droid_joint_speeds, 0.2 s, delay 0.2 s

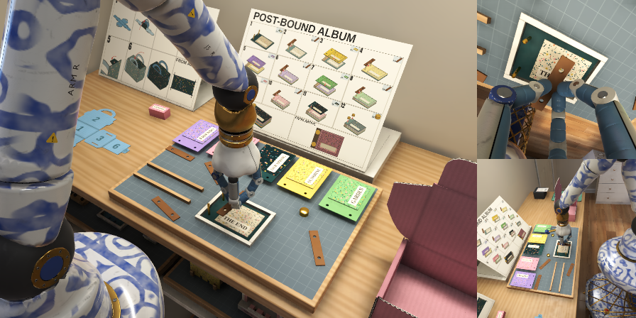R joints -2 23 -10 124 6 34 82, 429 -47 88, 0 -1 -100, -8 -100 1, 6, tips 0 -15 146, 8 5 144, -5 6 145. Torso joints 530. Base. Camera -47 -367 658, 65 43 -63, 55 -83 0

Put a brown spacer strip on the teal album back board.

[-0.11, 0.02, 0.01, -0.04, -0.04, 0.03, 0.08, 1.00, 0.000, 0.000, 0.000, 0.000, 0.000, 0.000, 0.000, 0.000, 0.000, 0.000, 0.000, 0.000, 0.00]
